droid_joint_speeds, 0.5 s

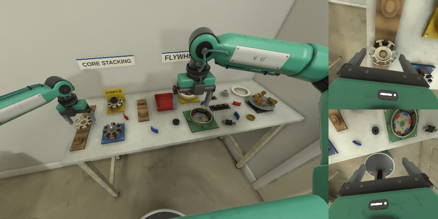R joints 105 43 -87 118 -74 97 -104, 476 -158 1014, 0 0 -100, 0 -100 0, 110. L joints 83 55 -87 94 85 -87 41, 620 349 836, 0 0 -100, 3 -100 0, 100. Torso joints 533. Base. Camera 137 -10 1329, 72 -10 -69, -13 -99 0

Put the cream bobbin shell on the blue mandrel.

[0.00, 0.00, 0.00, 0.00, 0.00, 0.00, 0.00, 0.00, 0.00, 0.00, 0.00, -0.01, 0.00, 0.00, 0.00, 0.30, 0.000, 0.000, 0.000, 0.000]
